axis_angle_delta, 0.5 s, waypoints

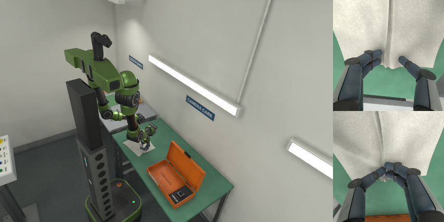R 360 -52 816, 1 0 -100, 99 -11 1, 0, tips 0 -14 143, 12 0 143, -12 -1 145. L 364 134 818, 1 0 -100, -100 7 -1, 37, tips 0 31 146, 12 -22 147, -12 -24 147. Base. Camera -522 -1159 2225, 59 58 -56, 73 -68 7

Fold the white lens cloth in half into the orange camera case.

right position: -0.1 0.0 -0.2; rotation: 0.35 0.90 -0.24 0.1; thumb: 0.0 0.7 -0.3; index: 0.0 -0.3 -0.1; middle: 0.0 -0.7 -0.3
left position: 0.0 0.0 -0.3; rotation: -0.10 -0.98 0.17 0.6; gripper: 3.0; thumb: 0.0 0.0 0.0; index: 0.0 0.9 0.0; middle: 0.0 0.3 -0.1
